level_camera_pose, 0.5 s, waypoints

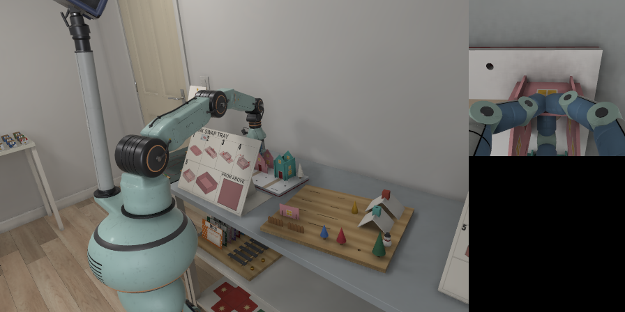R 50 630 1511, 0 100 -8, 98 1 17, 0, tips 0 -8 145, 6 2 145, -9 5 146. Base. Camera 701, -4 38 93, 99 10 0
R512658628500600492598501517000t500500500i500500500m500500500 B500500500

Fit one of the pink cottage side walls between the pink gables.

R512658628500600492598501517009t500495501i504502500m496503500
